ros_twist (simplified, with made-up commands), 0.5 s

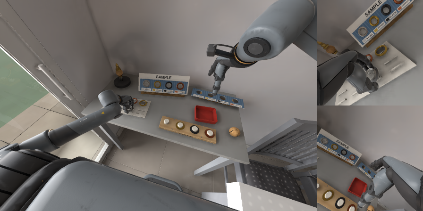R 500 -101 333, 0 0 -100, 100 0 0, 96, tips 17 -13 122, 29 106 123, 6 107 125, -18 107 121. L 491 326 31, -1 0 -100, -100 -6 1, 49, tips 17 -13 123, 26 -79 124, 6 -79 124, -13 -40 64. Base. Camera 123 21 594, 61 17 -78, 26 -96 0

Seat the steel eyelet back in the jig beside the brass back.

right_twist: {linear: {x: 0.134, y: -0.078, z: -0.103}, angular: {x: 0.00, y: 0.01, z: -0.04}}
right_gripper: {position: 0.096}
right_thumb: {thumb_x: 0.000, thumb_y: 0.000, thumb_z: 0.000}
right_index: {index_x: 0.000, index_y: 0.000, index_z: 0.000}
right_middle: {middle_x: 0.000, middle_y: 0.000, middle_z: 0.000}
right_ring: {ring_x: 0.000, ring_y: 0.000, ring_z: 0.000}
left_twist: {linear: {x: -0.020, y: -0.168, z: 0.067}, angular: {x: 0.00, y: 0.00, z: -0.10}}
left_gripper: {position: 0.035}
left_thumb: {thumb_x: 0.000, thumb_y: 0.000, thumb_z: 0.000}
left_index: {index_x: 0.000, index_y: 0.003, index_z: 0.000}
left_middle: {middle_x: 0.000, middle_y: 0.000, middle_z: 0.000}
left_ring: {ring_x: 0.000, ring_y: 0.000, ring_z: -0.006}
cmd_vel: {linear: {x: 0.000, y: 0.000}, angular: {z: 0.000}}
